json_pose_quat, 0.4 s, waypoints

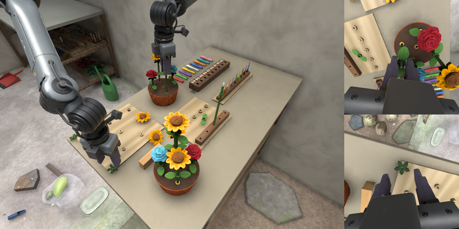R 347 -246 64, 0 0 -100, -56 -83 0, 48. L 86 33 187, 0 0 -100, -100 -6 0, 17. Base. Camera 723 -150 601, -67 22 -71, 32 95 -2
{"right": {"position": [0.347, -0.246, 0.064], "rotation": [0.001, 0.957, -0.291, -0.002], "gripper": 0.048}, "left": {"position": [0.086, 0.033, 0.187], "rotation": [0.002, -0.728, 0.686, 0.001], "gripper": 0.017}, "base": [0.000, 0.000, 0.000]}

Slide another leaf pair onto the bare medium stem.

{"right": {"position": [0.346, -0.246, 0.032], "rotation": [-0.004, 0.955, -0.295, -0.001]}, "left": {"position": [0.086, 0.032, 0.156], "gripper": 0.012}}
